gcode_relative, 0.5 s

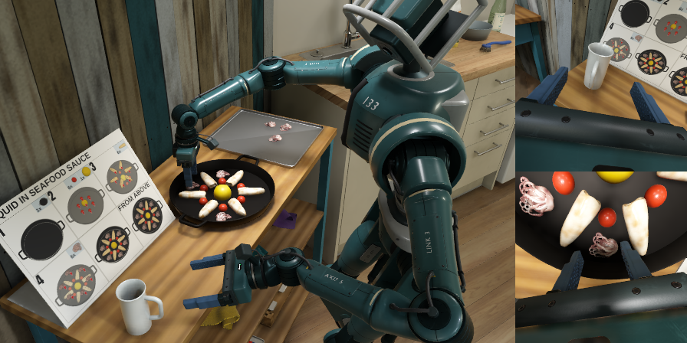R 590 -182 41, -1 0 -100, 6 100 0, 57. L 496 339 135, 97 1 -25, 2 -100 1, 94. Base. Camera 334 1002 871, 3 -83 -56, -100 -4 -1

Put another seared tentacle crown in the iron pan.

T1 G91 G1 X-53.5 Y-88.1 Z45.1 A-0.1 B-0.1 C3.7 S56.6
